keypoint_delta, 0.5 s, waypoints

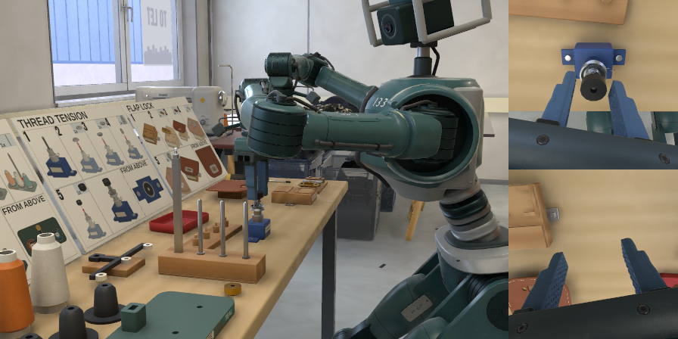R 62 204 1410, 0 100 0, -13 0 -99, 58. L 5 261 1197, 1 100 0, 49 0 87, 36. Base. Camera 358, 0 17 98, 100 1 0

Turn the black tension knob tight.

R500500500500501500500500500 L500474493505500508495500492 B499500500
